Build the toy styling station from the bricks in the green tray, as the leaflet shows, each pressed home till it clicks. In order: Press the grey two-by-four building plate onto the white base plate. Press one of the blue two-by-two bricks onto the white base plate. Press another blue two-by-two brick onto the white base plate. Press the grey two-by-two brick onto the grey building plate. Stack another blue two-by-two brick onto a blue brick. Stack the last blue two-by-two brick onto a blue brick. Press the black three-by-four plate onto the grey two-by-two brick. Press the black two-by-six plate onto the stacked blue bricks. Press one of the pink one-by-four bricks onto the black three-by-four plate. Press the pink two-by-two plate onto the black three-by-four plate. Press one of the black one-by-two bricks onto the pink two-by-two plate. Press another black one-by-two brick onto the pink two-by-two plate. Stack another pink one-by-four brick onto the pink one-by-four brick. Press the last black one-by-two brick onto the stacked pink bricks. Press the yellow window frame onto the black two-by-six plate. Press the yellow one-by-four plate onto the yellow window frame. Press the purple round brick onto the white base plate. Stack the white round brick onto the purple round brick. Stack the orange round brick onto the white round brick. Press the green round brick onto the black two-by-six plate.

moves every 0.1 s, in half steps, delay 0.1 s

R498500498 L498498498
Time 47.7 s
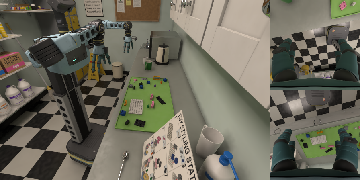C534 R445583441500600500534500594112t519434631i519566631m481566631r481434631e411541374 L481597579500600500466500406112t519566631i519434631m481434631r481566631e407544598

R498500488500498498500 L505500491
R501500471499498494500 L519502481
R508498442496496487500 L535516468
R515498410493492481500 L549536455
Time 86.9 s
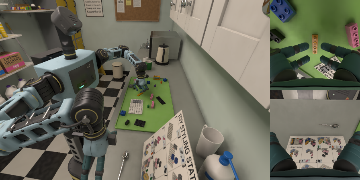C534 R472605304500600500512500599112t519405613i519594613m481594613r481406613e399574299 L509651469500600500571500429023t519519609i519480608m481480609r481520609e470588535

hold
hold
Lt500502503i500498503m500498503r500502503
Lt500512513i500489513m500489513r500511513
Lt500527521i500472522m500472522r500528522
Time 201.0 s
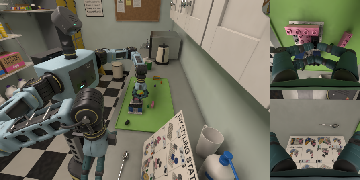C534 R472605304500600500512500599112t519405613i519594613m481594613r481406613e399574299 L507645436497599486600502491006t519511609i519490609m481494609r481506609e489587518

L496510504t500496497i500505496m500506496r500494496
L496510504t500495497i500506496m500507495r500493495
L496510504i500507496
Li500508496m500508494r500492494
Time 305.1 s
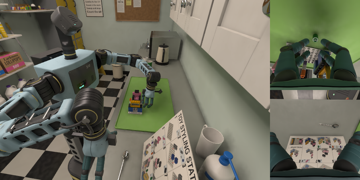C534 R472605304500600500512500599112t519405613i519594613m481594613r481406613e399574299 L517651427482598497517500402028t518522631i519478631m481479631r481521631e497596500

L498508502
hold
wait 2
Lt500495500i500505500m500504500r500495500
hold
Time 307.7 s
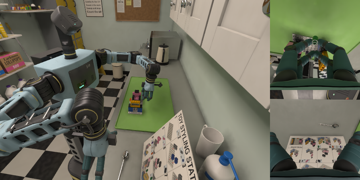C534 R472605304500600500512500599112t519405613i519594613m481594613r481406613e399574299 L515634427483599497514500401009t518512630i519487631m481494630r481504630e498589500

L359434480500552502500e509460481
L349474479502556502500
L373526483502548502500
L420574491
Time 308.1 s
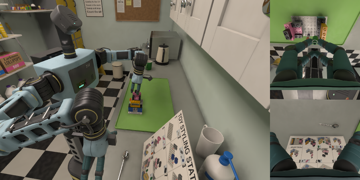C534 R472605304500600500512500599112t519405613i519594613m481594613r481406613e399573299 L491620423484599503483500401009t518512630i519487631m481494630r481504630e500583496

L464596498500514504500
L490588501
L496560504t501483492i499528484
L498532504i499528484
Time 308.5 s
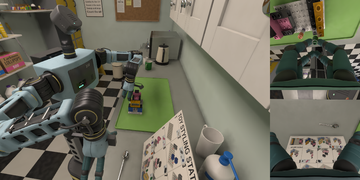C534 R472605304500600500512500599112t519405613i519594613m481594613r481406613e399573299 L484633422483598505474500403009t518512630i519487631m481494630r481504630e500588495

L496512502i498528484
Li498528484
Li498528484
Li498528484
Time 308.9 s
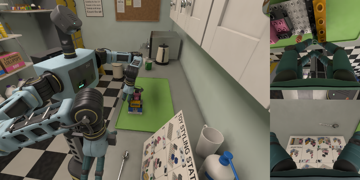C534 R472605304500600500512500599112t519405613i519594613m481594613r481406613e399573299 L484637422483598505474500403009t519512630i519487631m481494630r481504630e500590496

Li498528484
L500502502506500498500i498528484
L500506500510500499500i498528484
L500508500510500499500i498528484
L498508500i498528484
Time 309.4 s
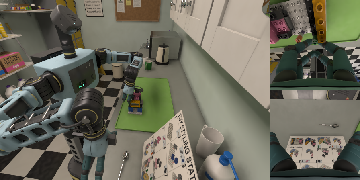C534 R472605304500600500512500599112t519405613i519594613m481594613r481406613e399573299 L484638422483598507474503403009t519512630i519487631m481494630r481504630e500590494

L496508502i498528484
L496506504i498529484
L496506504i498529484
L498504504i498529484
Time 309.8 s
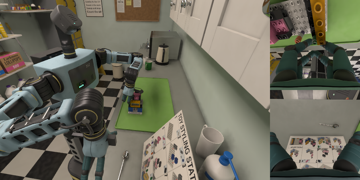C534 R472605304500600500512500599112t519405613i519594613m481594613r481406613e399573299 L484639422484598510474505404009t519512630i519487631m481494630r481504630e500591493

L498506504i498528484
L500508504i498528484
Li498528484
Li498528484
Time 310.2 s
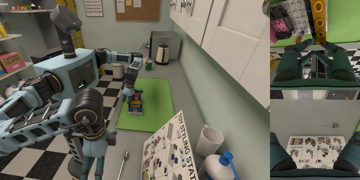C534 R472605304500600500512500599112t519405613i519594613m481594613r481406613e399573299 L484640422484598509474505404009t519513630i519488631m481494630r481504630e500591493

Li498528484
Li498528484
Li498527485
Li498527485
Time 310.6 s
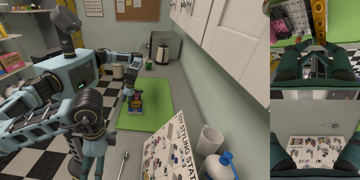C534 R472605304500600500512500599112t519405613i519594613m481594613r481406613e399573299 L484640422484598509474505404009t519513630i519488630m481494630r481504630e500591493

L498502504498500500500i498527485
L498498506494500500500i498527485
L498496506492500500500i498527485
Li498527485
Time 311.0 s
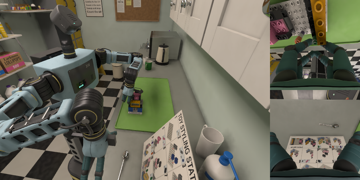C534 R472605304500600500512500599112t519405613i519594613m481594613r481406613e399573299 L484639422485598508474504404009t519513630i519488630m481494630r481504630e500591494

L498500504496500500500i498528484
L498504502i498528484
L498504502i498528484
L498504502i498528484
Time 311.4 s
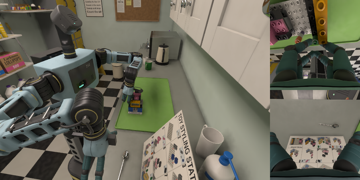C534 R472605304500600500512500599112t519405613i519594613m481594613r481406613e399573299 L484639423485599505474501403009t519513630i519488630m481494630r481504630e499591496

L498504504i498528484
L498506504i498528484
L500506504i498528484
Li498528484
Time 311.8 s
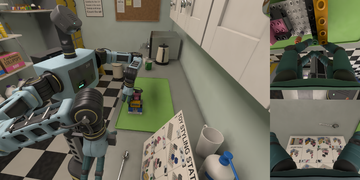C534 R472605304500600500512500599112t519405613i519594613m481594613r481406613e399573299 L484640423485599505474501403009t519513630i519488630m481494630r481504630e499591496

Li498528484
Li498528484
Li498528484
Li498528484
Li498528484
L498504502i498528484
L498506502i498528484
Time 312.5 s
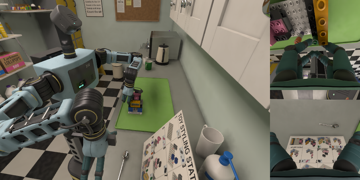C534 R472605304500600500512500599112t519405613i519594613m481594613r481406613e399573299 L484640423485599505474501403009t519513630i519488630m481494630r481504630e499591496

Li498528484
L498508502i498528484
Li498528484
Li498528484
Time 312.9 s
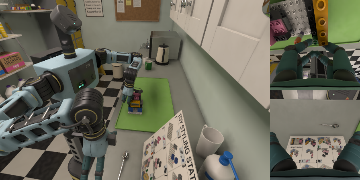C534 R472605304500600500512500599112t519405613i519594613m481594613r481406613e399573299 L484641423485599505474501403009t519513630i519488630m481494630r481504630e499591496

Li498528485
Li498528485
Lt500483493i498528485
Li498528484
L500504504t500491497i499515494m500513493r500487493
L500502504t500500499i500500501m500501500r500501500
L498500504t500502500i500498500m500498500r500502500
L498500502t500504500i500496500m500496500r500504500
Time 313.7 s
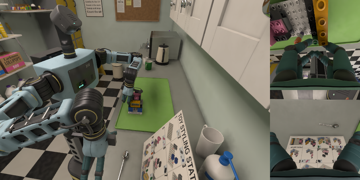C534 R472605304500600500512500599112t519405613i519594613m481594613r481406613e399573299 L484641423486599505474501403012t519514630i519487631m481493631r481506630e499591496

L498486502t500507500i500493499m500488500r500512500
L498462502t500509501i500492500r500512500
L502426504t499505501i500496500m500491500
L506390508t499500500m500495500
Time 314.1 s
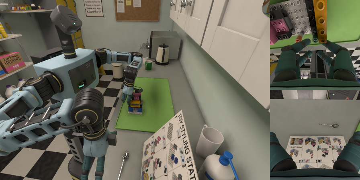C534 R472605304500600500512500599112t519405613i519594613m481594613r481406613e399573299 L484637423485599505474501403026t519522630i519480631m481484631r481516631e499590496

L532384528502500504500t500497500r500503500e501440518
L571406558502500508500t500498500e489442545
Re504502500 L603440582501500514500e478460567
L615470595501500514500
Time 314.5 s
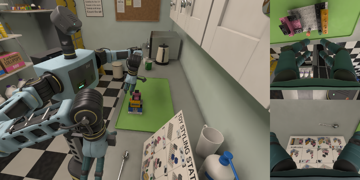C534 R472605304500600500512500599112t519405613i519594613m481594613r481406613e399574299 L493619430482598505474500403025t519520631i519480631m481480631r481520631e498580502

L603490586501500512500
Re504502500 L578498567504500508500e484488529
L550500543e491482516
L525498521502500502500e496486508
